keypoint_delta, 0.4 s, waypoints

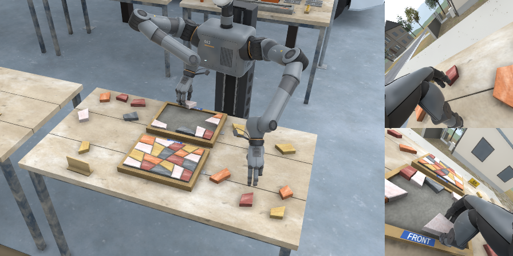R -38 1138 1639, 1 100 0, -56 0 -83, 33, tips 16 18 124, 25 68 125, 6 68 125, -14 43 57. L 251 1165 1124, 1 100 0, 3 0 100, 81, tips 17 3 123, 28 -95 125, 6 -95 125, -13 -40 66. Base. Camera 1190, 0 63 78, 100 0 0

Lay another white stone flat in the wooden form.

R500504495492500489510500512t502517497i499492498m500492497r500500500 L500500500500500504500500495t499500500i500500500m500500500r500499499 B500500500
